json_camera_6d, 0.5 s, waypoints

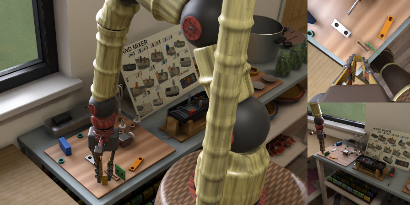R -162 237 1420, -4 84 55, 100 6 -1, 17. Base. Camera 1038, 5 -84 -55
{"arm": {"position": [-0.162, 0.237, 1.420], "rotation": [0.036, -0.545, 0.838, 0.998, 0.057, -0.006], "gripper": 0.017}, "base": [0.000, 0.000, 0.000]}

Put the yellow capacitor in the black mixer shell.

{"arm": {"position": [-0.148, 0.190, 1.408], "rotation": [0.001, -0.548, 0.836, 0.999, 0.037, 0.023], "gripper": 0.010}, "base": [0.000, 0.000, 0.000]}
